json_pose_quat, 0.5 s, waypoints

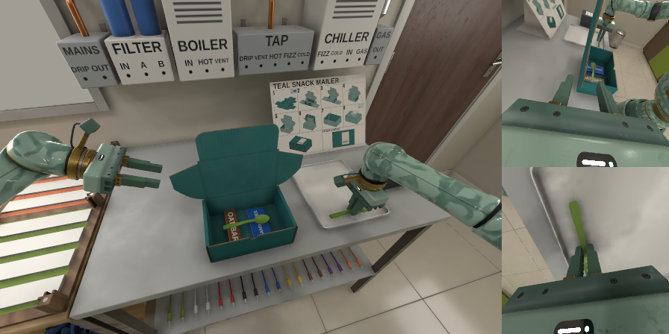R 461 -420 797, 1 0 -100, 100 3 1, 8. L 554 118 983, -2 -89 -45, -100 0 4, 44. Base. Head -14 42. Camera 174 -20 1314, 72 -18 -67, -24 -97 0
{"right": {"position": [0.461, -0.420, 0.797], "rotation": [0.004, 0.698, 0.716, 0.003], "gripper": 0.008}, "left": {"position": [0.554, 0.118, 0.983], "rotation": [0.382, 0.609, -0.595, 0.360], "gripper": 0.044}, "base": [0.000, 0.000, 0.000], "head": [-0.243, 0.735]}

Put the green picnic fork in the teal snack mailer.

{"right": {"position": [0.461, -0.420, 0.810], "rotation": [0.001, 0.700, 0.714, 0.002], "gripper": 0.005}}
